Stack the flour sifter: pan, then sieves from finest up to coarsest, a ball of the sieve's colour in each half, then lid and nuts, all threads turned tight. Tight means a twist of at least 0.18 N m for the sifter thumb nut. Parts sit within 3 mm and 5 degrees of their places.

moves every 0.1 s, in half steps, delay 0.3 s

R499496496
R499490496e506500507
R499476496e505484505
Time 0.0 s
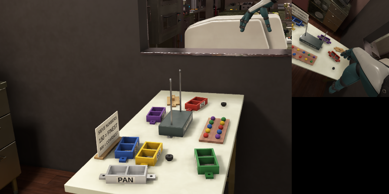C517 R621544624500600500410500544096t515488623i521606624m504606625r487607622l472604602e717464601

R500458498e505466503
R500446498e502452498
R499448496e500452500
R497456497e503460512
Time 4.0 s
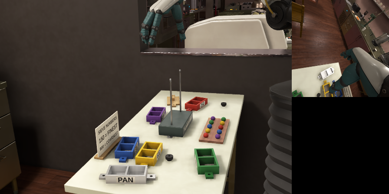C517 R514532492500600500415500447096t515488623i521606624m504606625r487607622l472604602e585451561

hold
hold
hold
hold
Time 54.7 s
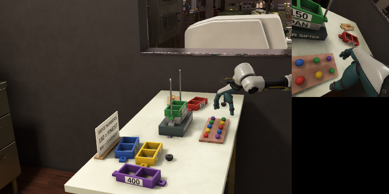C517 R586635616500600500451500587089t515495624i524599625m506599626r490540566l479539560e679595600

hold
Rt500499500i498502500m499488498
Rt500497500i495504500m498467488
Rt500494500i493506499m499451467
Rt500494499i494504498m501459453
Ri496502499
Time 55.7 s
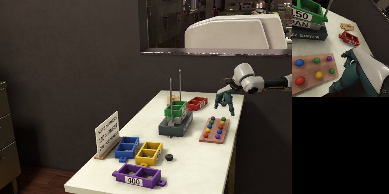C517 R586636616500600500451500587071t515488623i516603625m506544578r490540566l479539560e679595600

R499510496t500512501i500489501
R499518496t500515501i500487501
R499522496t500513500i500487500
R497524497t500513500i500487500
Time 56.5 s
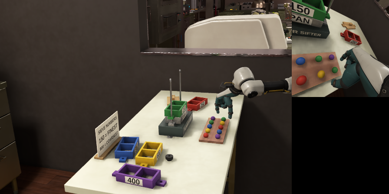C517 R586641615500600500451500587039t515509624i515583625m506544574r490540566l479539560e679597597

Rt500502500i500497500
Rt500502500
Rt500504499i500494499m500500499r500500499
Rt500501500i500499500m501500500r500501500
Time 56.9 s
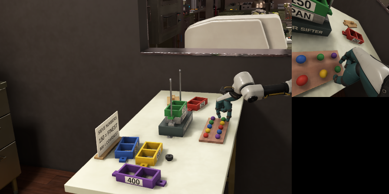C517 R586646615500600500451500587023t515520624i516574625m506544574r490540566l479539560e679597595

Rt500506499i500493499m500500499r500500499l500500499
Rt499503500i499497500m500500501r500500501l500501500
Ri499496500l500500501
Rt500502501i500497501l500500501
Rt500503500i500496500
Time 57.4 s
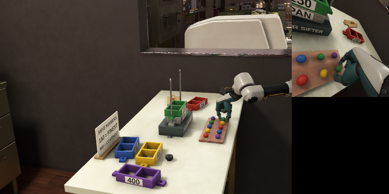C517 R586646615500600500451500587016t515524624i516568625m506543574r490540566l479539559e679597595

Rt500503500i500495500
Rt500504500i500494500
Rt500504500i500499500
Rt500502500i500497499m500500499r500500499l500500499
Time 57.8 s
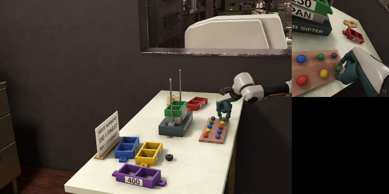C517 R586646615500600500451500587011t515528624i515564625m506543575r490540567l479539560e679597595

Rt501506498i501493497m500500497r500500497l500500498
Rt501510497i502488496l501500497
R500484498500498500500t501511497m500500497r500500497
R497466497500494500500t501512497m500500497r500500497l501501497
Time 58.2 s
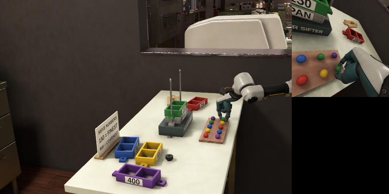C517 R586645615500600500451500587009t515529624i515562625m506544574r490540565l478539559e679597595

R488444492502484500500m500500497r500500497
R476432485503474497500m500500497r500500497l500500498
R463430480503464497500m500500497r500500497l500500498
R458438475504462499500
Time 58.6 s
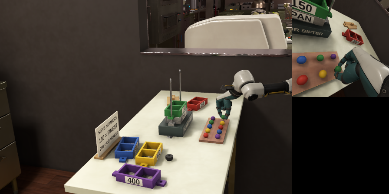C517 R585640615500600500447499585009t515529624i516561625m506544570r490540562l479540556e679596598

R456448475504462499500m500500497r500501497l500501498
R453452473504462499500
R454458475504460499500m500500497l500501498
R454462475504460499500
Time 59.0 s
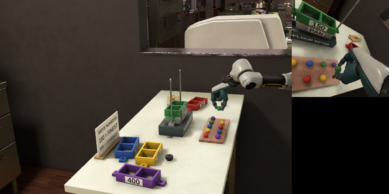C517 R577628611500600503427498569009t515529624i516561625m507544567r490540559l479540553e674595600

R454466477504462499500m500501498r499501499
R453468480504462499500
R451472480504462499500
R449472483504462499500r500502499l500501499
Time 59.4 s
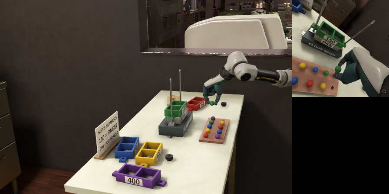C517 R568620606500600506411497546009t515529624i516561625m507544564r490541557l478541552e666595601

R448474485504462501500
R446478487504462501500
R445482492504462499500
R442484496504462499500
